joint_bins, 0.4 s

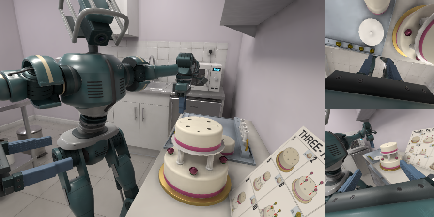R joints 61 87 -72 94 -5 78 -100, 394 -318 238, 8 99 -9, 100 -8 0, 110. L joints 99 59 -83 126 103 -99 90, 353 216 198, 1 0 -100, 37 -93 0, 40. Torso joints 426. Base. Camera 757 -429 438, -59 75 -30, 77 63 4

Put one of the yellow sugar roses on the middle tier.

128 128 128 128 128 128 128 255 90 157 108 166 81 158 133 92 128 128 128 128
